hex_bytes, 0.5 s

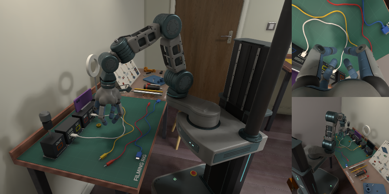R -171 457 675, -9 100 -4, -28 -6 -96, 35, tips 0 -27 158, 27 0 157, 0 27 157, -27 0 157. Base. Camera 1361, 0 46 89, 100 0 0

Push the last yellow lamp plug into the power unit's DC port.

9D9C359D28138803F7C74800800800800800800800800800800800800800800800
